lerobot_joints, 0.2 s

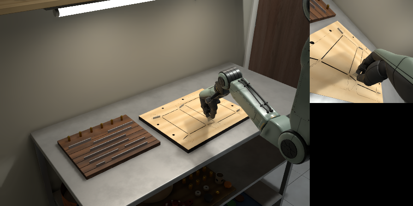R joints 7 -7 115 -10 -71 -4, 519 -85 65, -3 -20 -98, 99 -12 -1, 0, tips 19 48 149, 31 64 150, 8 65 149, -14 51 67. Torso joints 737. Camera -299 771 798, 71 -49 -50, -57 -82 -1
{"j1.pos": 7.4, "j2.pos": -6.8, "j3.pos": 115.0, "j4.pos": -9.7, "j5.pos": -71.2, "j6.pos": -4.4, "grip.pos": 0, "thumb_x.pos": 19.2, "thumb_y.pos": 47.7, "thumb_z.pos": 148.7, "index_x.pos": 30.7, "index_y.pos": 63.6, "index_z.pos": 150.2, "middle_x.pos": 8.0, "middle_y.pos": 65.0, "middle_z.pos": 149.3, "ring_x.pos": -13.6, "ring_y.pos": 51.3, "ring_z.pos": 67.1, "t1.pos": 737.4}

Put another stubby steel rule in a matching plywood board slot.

{"j1.pos": 7.2, "j2.pos": -6.3, "j3.pos": 114.6, "j4.pos": -10.3, "j5.pos": -72.2, "j6.pos": -3.8, "grip.pos": 0, "thumb_x.pos": 20.6, "thumb_y.pos": 57.4, "thumb_z.pos": 144.9, "index_x.pos": 29.1, "index_y.pos": 58.2, "index_z.pos": 148.1, "middle_x.pos": 8.3, "middle_y.pos": 61.9, "middle_z.pos": 148.0, "ring_x.pos": -13.6, "ring_y.pos": 51.3, "ring_z.pos": 67.0, "t1.pos": 737.4}
